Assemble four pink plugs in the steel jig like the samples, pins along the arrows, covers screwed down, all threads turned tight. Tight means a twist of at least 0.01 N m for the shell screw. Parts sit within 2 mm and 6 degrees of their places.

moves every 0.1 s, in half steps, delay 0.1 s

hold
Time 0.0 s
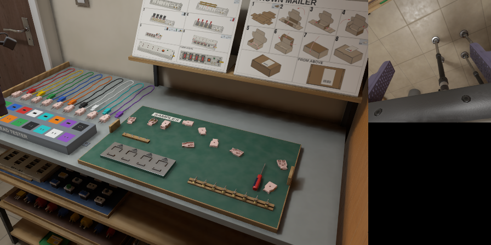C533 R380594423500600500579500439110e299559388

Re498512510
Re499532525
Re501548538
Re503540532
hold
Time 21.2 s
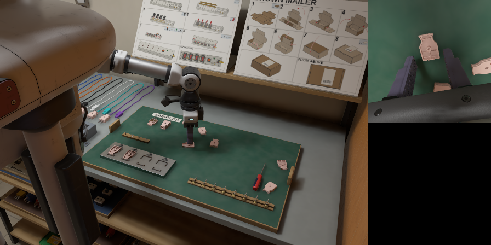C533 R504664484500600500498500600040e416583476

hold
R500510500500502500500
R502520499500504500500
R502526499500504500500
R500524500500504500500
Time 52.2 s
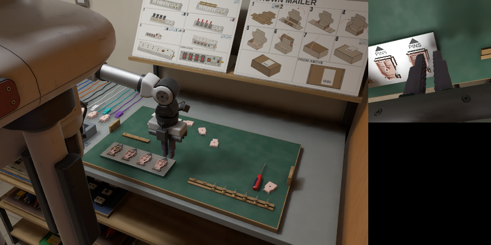C533 R489660454500600500590500457012e403584473

R619508429
R606508436
R590508447
R566510461e579518495
R543510473
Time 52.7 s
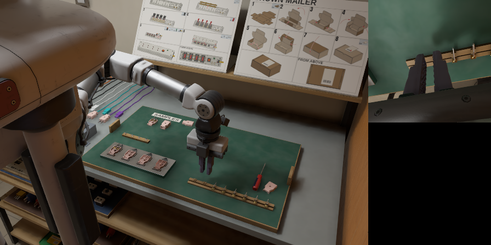C533 R517662437499600500590501456012e438587477

R522508486
R509504495
hold
R500500500
hold
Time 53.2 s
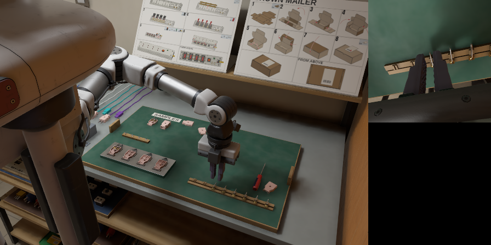C533 R523663433500600500590500456012e446589476

R500502500
R500508500
R500516500
R500520500
R500520500
R500516500
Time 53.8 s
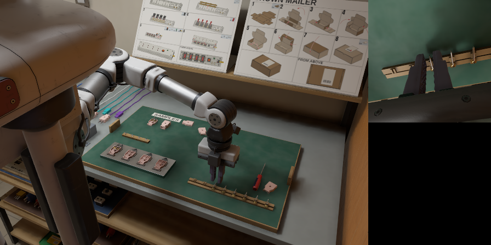C533 R524667433500600500590500456012e446590476

R500510500
hold
hold
R500500500502500499488
hold
R500500500500500500500
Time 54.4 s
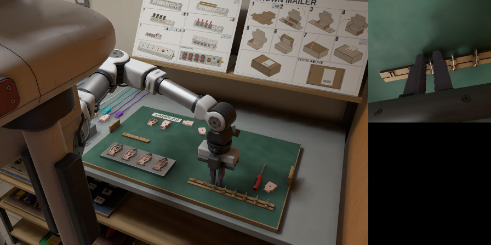C533 R524668433500600500590500456012e446591476

hold
hold
hold
hold
hold
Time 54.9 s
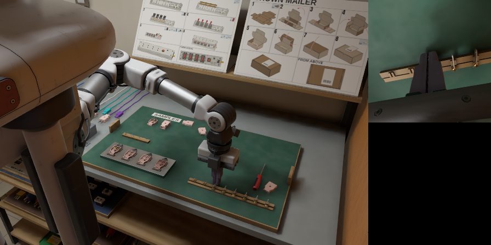C533 R524668433500600500590500456000e446591476

R500496500
R500490500
R500482500
R498476501
R490474507
R478476514
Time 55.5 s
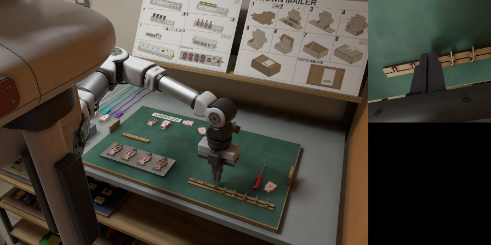C533 R523665433500600500590500456000e446589476

R456478528
R434480539
R410484556
R392486565
R380492573
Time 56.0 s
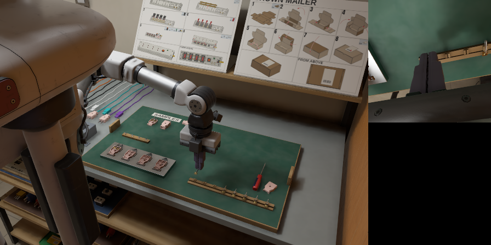C533 R508660443500600500590500456000e429585477

R376496573
R375502576e345500454
R375504576
R379506574
R384506572
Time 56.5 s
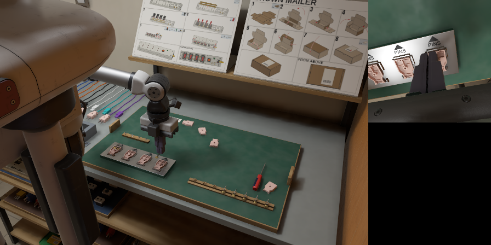C533 R476659462500600500590500456000e391584468

R400508563
R419508551500500500500
R446508535
R466510522
R485514510
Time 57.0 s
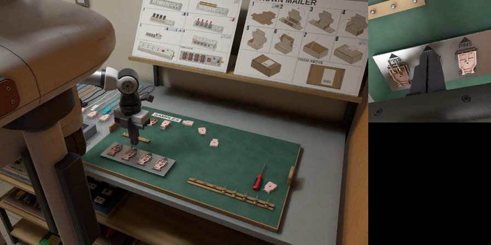C533 R455661475500600500590500456000e369584453

R496514505
R500510500
R500504500
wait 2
R500504500
R503508501
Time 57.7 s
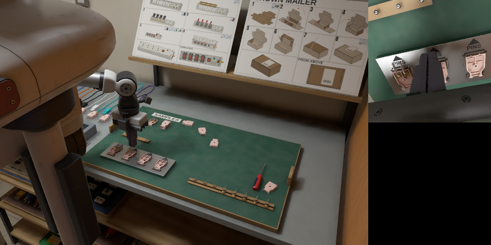C533 R454663476500600500590500456000e368585453

R503512501
R501510502
R500508500
R500506500
R500508500
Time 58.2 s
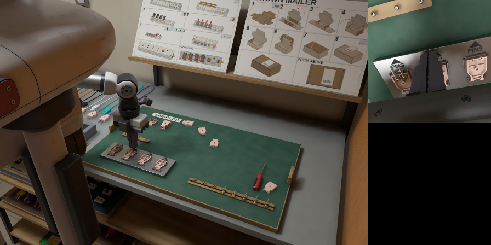C533 R454665476500600500590500456000e369586453

R500506500
hold
hold
R500498500
R500494500
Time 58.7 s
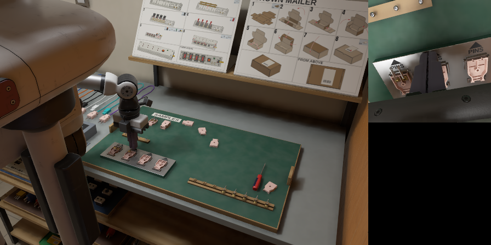C533 R454666476500600500590500456000e369586453

R500492500
R500490500
hold
hold
hold
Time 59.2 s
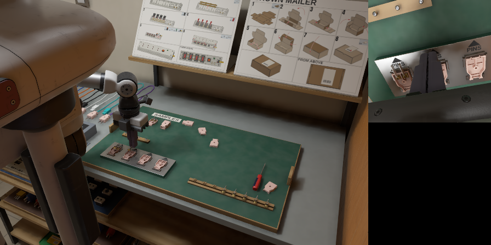C533 R454664476500600500590500456000e369585453

R500504500512498494500
R500508500523498488500
R501508497523500488500
R502506499514500493500
R500506500
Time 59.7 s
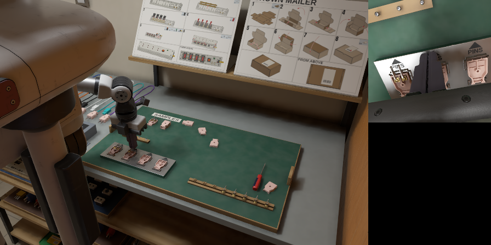C533 R454665476506599512590500457000e365586449

R500508500502500499500
R500508500
hold
hold
hold
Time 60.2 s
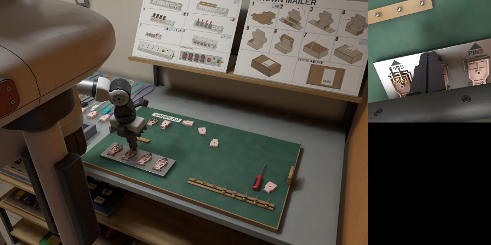C533 R454666476507599515590500457000e364587448

R500500500
R500496500
R500492500
R500490500
hold
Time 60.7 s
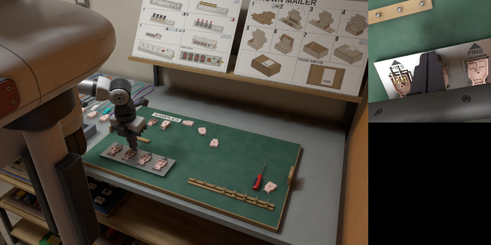C533 R454665476507599514590500457000e364586448

hold
hold
R500504500512500494500
R500506500523500488500
R499506498523500488500
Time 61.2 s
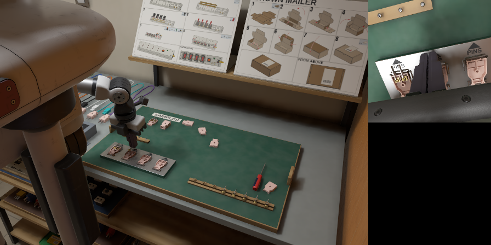C533 R454665476508598517590500457000e363586448

R500504500514500493500
R500506500e491516491
R500506500
hold
hold
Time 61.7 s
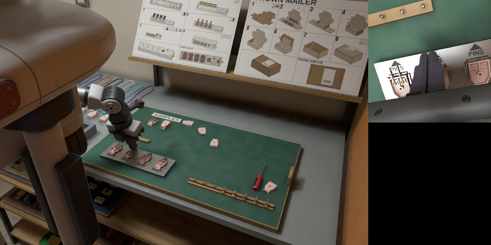C533 R454666476514595528590500457000e359590443

R500502500500500500512
hold
hold
hold
hold
R500492500
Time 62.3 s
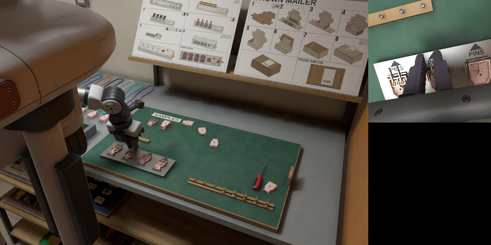C533 R454666476514595528590500457013e359590443

R502482499
R508478494498500501500
R519482488
R538486478496500502500
R558488465493500504500
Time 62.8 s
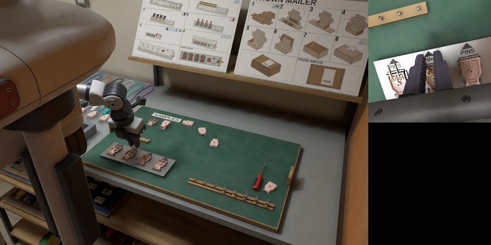C533 R457662474513595527590500457013e361587445

R582490450489500506500
R599490439489500506500e611504593
R612492433489500506500e635506595
R616496428488500506500e649512587
R618500428488502506500e659514573
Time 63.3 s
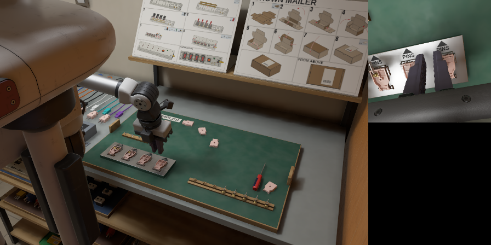C533 R480660460509598519590500457013e383587464

R618502428488502506500e662516556
R619504429488500506500e663518540
R619506429488500506500
R617508430487500505500
R609508432488500504500
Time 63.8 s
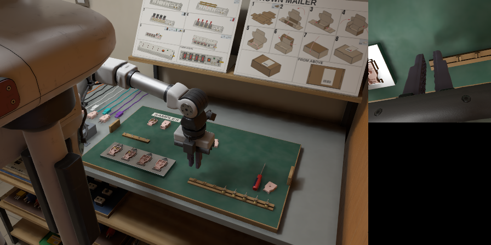C533 R510661442503600508590501457013e424591477

R592508443490500503500
R574508455492502502500
R552510471494500501500
R533508481496500502500
R513506491
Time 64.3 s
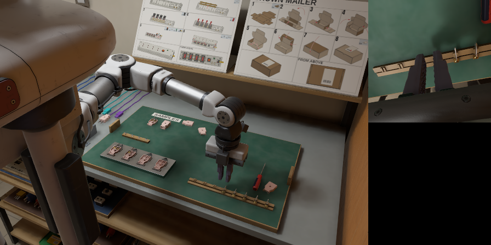C533 R530663430500600501590500457013e451595475

R504502498
hold
hold
R500510500
R500518500
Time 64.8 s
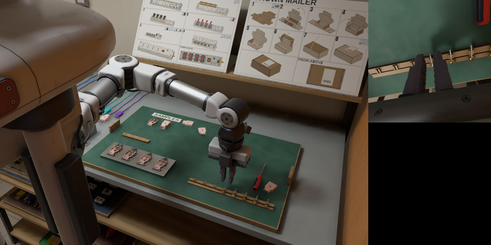C533 R531663430500600500590500457013e453595475

R500522500
R500520500
R500514500
R500510500
hold
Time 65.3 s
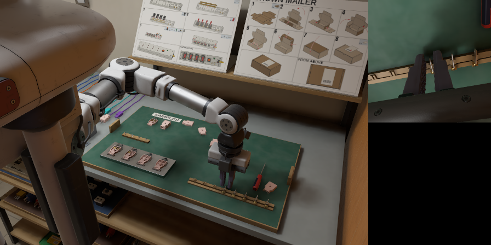C533 R531668430500600500590500456013e453597475

hold
hold
R500500500499500498488
hold
R500500500500500500500
hold
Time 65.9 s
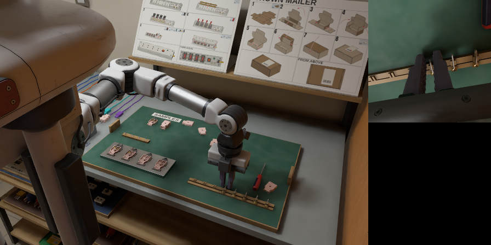C533 R531669430500600500590500457006e453598475

hold
hold
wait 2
R500496500
R500490500
R500480500
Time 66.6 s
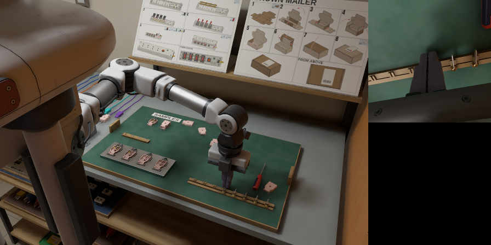C533 R531668430500600500590500456000e453598475

R498476501
R489474506
R476476515e468492508
R452478529e441494513
R428480544
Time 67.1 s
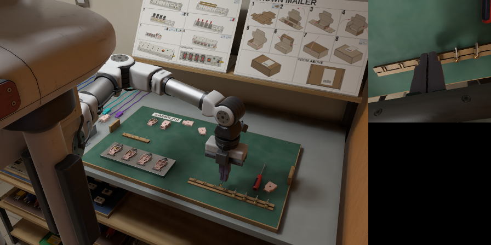C533 R528662432500600500590500457000e450595475

R404482559
R385488569
R373490577
R370496579e332494477
R370502579e340498461
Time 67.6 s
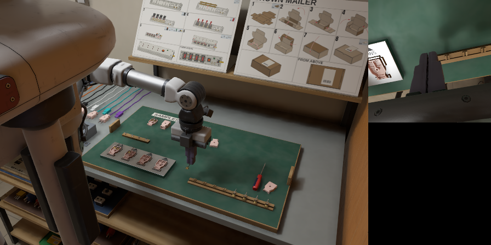C533 R501658448501600500590500456000e419592477

R372504578e347502449
R374504579
R377508575
R393510567
R413510554
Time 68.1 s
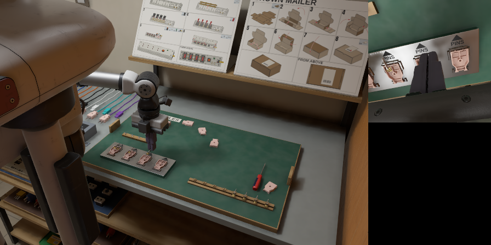C533 R469660467500600500590500456000e381592463

R441508538
R463510524
R483512511
R496514505500500500500
R500510500
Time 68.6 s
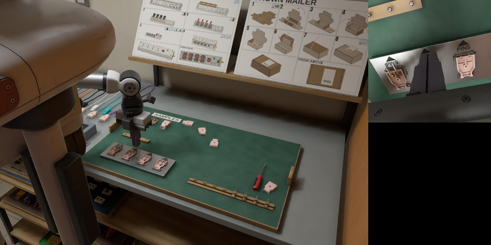C533 R457662474500600500590500456000e370592454

hold
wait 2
R500504500
R500508500
R500510500
R500510500
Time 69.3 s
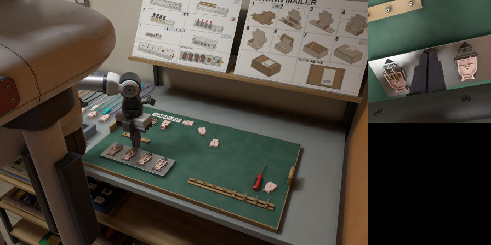C533 R457664474500600500590500456000e370593455

R500510500
hold
R500506500
hold
hold
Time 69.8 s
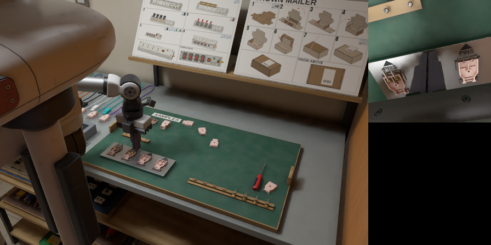C533 R457666474500600500590500456000e370594455

hold
R500498500
R500494500
R500492500
R500490500
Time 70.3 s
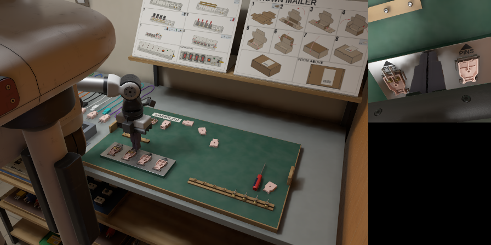C533 R457665474500600500590500456000e370593455

hold
hold
hold
R500504500511500494500
R500506500518500491500
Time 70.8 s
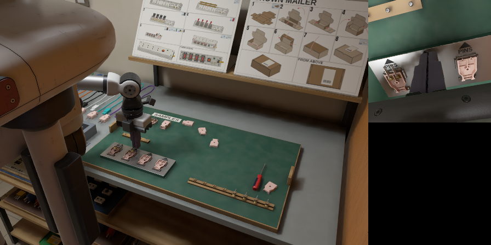C533 R457664474500600500590500456000e370593455

R502508499518500491500
R502508499511500494500
R500508500
R500506500
Re497510499
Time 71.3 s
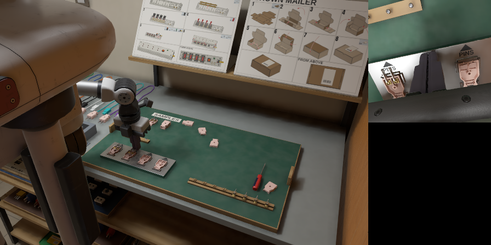C533 R457666474505599511590500456000e366594451

hold
hold
hold
R500502500500500500510
R500502500500500500507
hold
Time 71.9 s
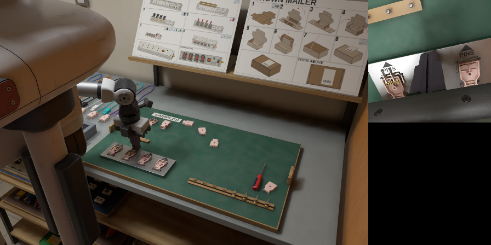C533 R457666474505599511590500456000e366595451

R500500500
R500498500
R500490500
R502482499500500500507
R509478495
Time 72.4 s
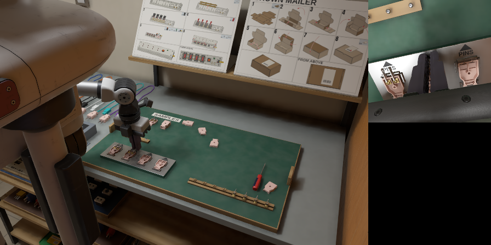C533 R457665474506599511590500456005e366595451

R520482487
R543486475498500501500
R564488462
R587490446496500502500
R604490435495500503500e611502575
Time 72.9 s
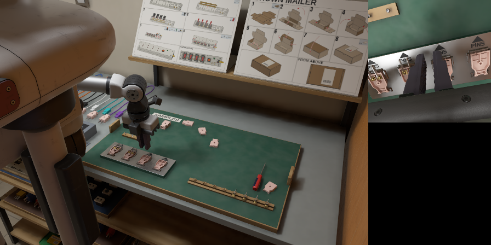C533 R467661469505599510590500457012e373593457

R617492430495500503500e634510577
R622496427495500503500
R624500427495500503500
R623502425
R624504427496500500500
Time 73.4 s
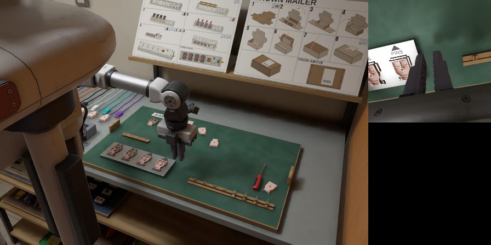C533 R497660451502600506590501457012e406594475

R622506427494502501500
R621506428e650520499
R615508431496500502500
R599510439496500502500
R581512451496500500500
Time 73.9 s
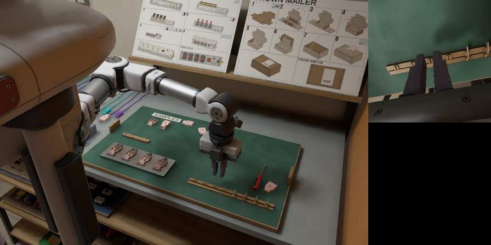C533 R528661433500600502590501457012e445597477

R555510467
R533508481
R514506493
R506502499500500500500
R501500502
